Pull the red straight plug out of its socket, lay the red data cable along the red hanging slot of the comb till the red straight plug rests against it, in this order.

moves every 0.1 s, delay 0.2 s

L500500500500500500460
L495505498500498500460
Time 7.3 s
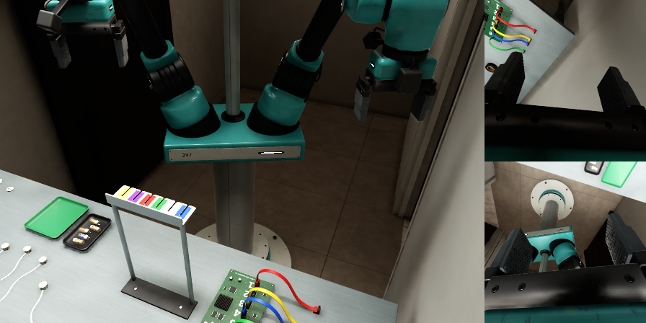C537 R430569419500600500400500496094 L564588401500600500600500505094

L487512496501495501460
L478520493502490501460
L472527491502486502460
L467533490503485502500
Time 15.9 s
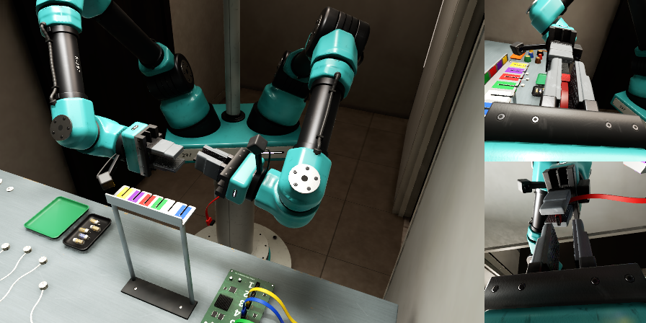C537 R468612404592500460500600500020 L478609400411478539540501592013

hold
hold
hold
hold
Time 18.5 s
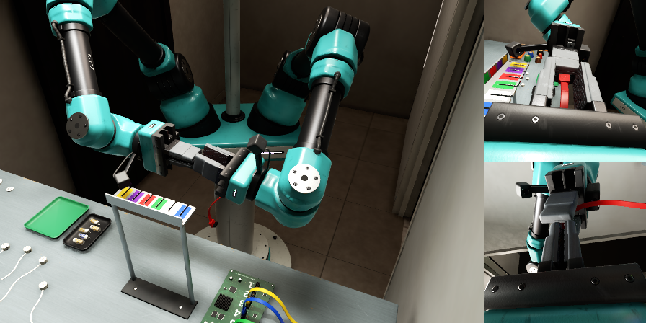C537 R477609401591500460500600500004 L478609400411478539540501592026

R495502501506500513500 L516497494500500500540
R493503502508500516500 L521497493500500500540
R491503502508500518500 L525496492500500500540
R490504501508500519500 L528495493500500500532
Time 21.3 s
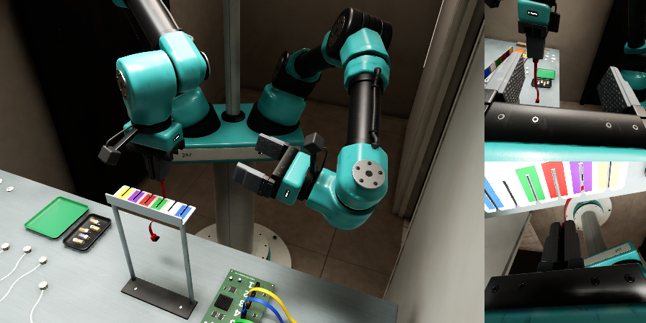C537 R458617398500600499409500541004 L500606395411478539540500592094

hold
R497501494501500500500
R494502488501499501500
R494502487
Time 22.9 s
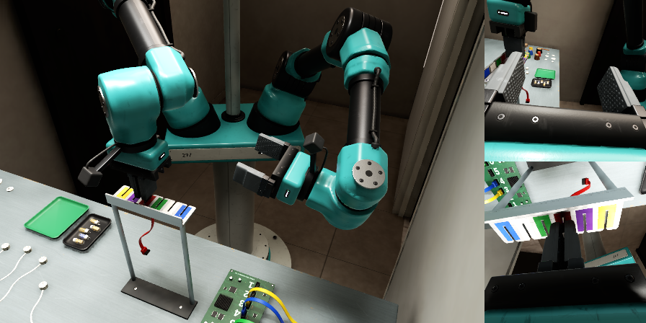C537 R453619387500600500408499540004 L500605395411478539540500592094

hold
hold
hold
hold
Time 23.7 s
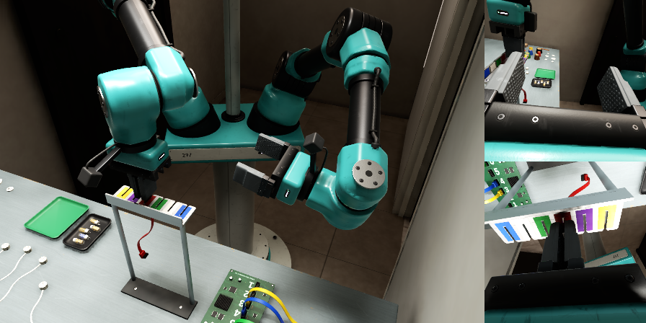C537 R453619386500600500408500540004 L500605395411478539540500592094

R499503500500500500518
hold
hold
hold
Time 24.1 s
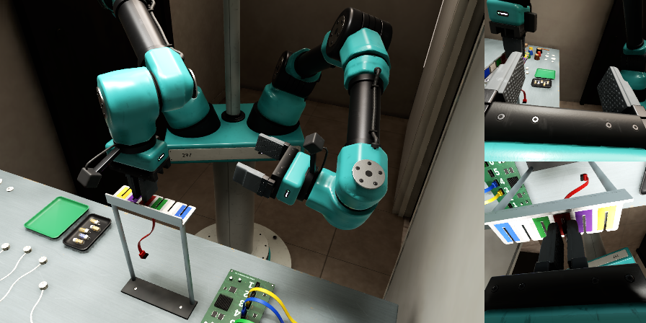C537 R453619386500600500408500540013 L500606395411478539540500592094

R501498500500500500540
R501490501500500500540
R501480502500500500540
R503471505500500500540
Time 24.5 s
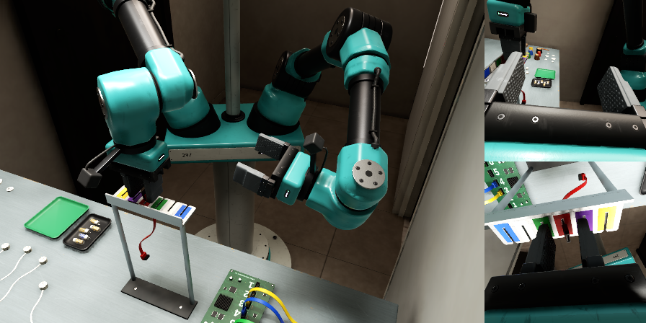C537 R453619387500600500408500540035 L500606395411478539540500592094

R505466509500500500540
R506467514500500500536
R507471516
R507476515
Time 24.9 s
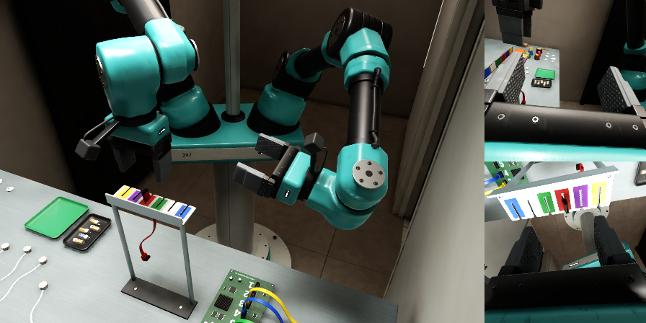C537 R454606390500600500408500540071 L500606395411478539540500592094

R505484511
R503492506
hold
hold
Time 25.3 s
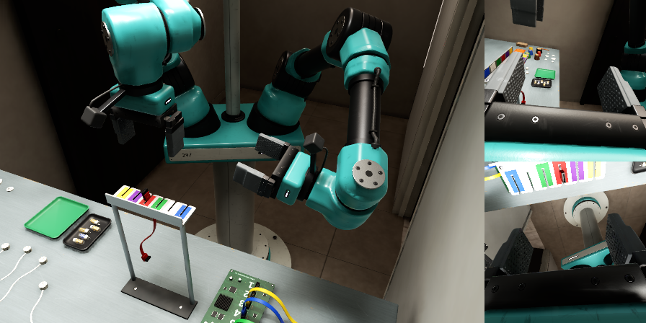C537 R457597395500600500408500540094 L500605395411478539540500592094

hold
hold
hold
hold
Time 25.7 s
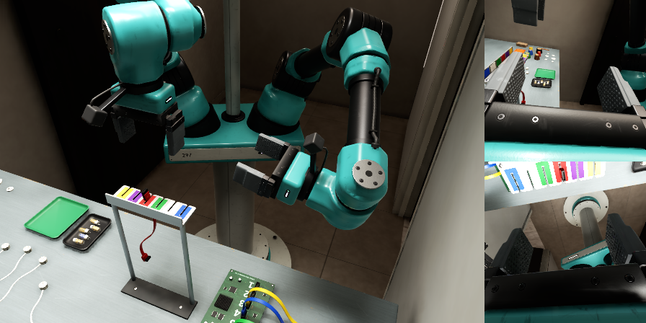C537 R457597395500600500408500540094 L500606395411478539540500592094

hold
hold
hold
hold
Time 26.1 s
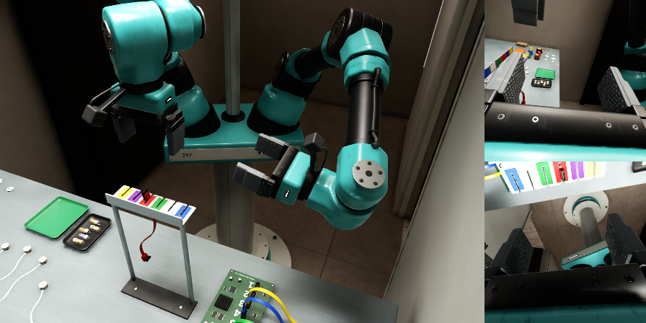C537 R457597395500600500408500540094 L500606395411478539540500592094

done
